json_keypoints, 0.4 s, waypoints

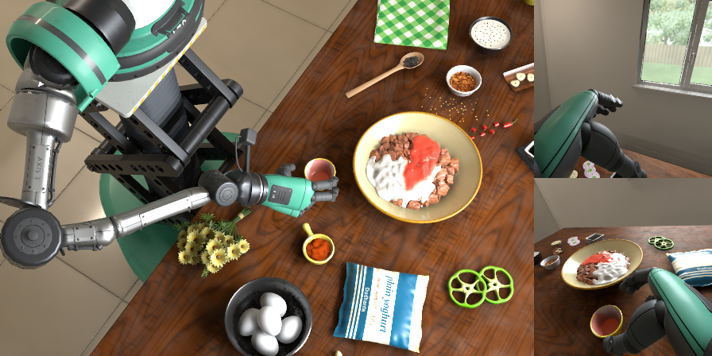R 441 -43 86, -4 72 -69, 99 10 4, 75, tips 15 2 124, 24 92 125, 7 92 125, -10 40 65, -21 39 59. L 551 215 481, 70 -40 -59, -69 -58 -43, 96, tips 15 12 123, 21 -106 124, 4 -106 125, -13 -107 122, -28 -104 102. Camera 815 -647 1383, -30 38 -88, 84 54 -5
{"right": {"points": [446.5, -130.1, 169.0, 393.9, -47.9, 84.6, 488.5, -38.7, 88.1], "thumb": [14.9, 1.8, 124.4], "index": [24.3, 91.9, 125.4], "middle": [6.6, 92.0, 125.4], "ring": [-9.7, 40.5, 65.3], "little": [-21.3, 39.1, 59.4]}, "left": {"points": [467.1, 262.7, 552.5, 510.8, 181.1, 456.6, 591.3, 248.2, 506.2], "thumb": [15.0, 11.9, 123.1], "index": [21.1, -105.6, 124.2], "middle": [4.0, -106.2, 125.3], "ring": [-12.6, -106.9, 121.5], "little": [-28.1, -104.4, 102.2]}}

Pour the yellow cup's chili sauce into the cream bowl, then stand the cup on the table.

{"right": {"points": [450.2, -171.0, 210.0, 396.9, -77.7, 138.5, 491.4, -69.2, 142.1], "thumb": [14.9, 2.2, 124.4], "index": [24.2, 92.1, 125.4], "middle": [6.7, 92.2, 125.4], "ring": [-9.7, 40.7, 65.8], "little": [-20.7, 38.8, 59.6]}, "left": {"points": [467.1, 262.7, 552.4, 510.8, 181.2, 456.5, 591.3, 248.4, 506.1]}}
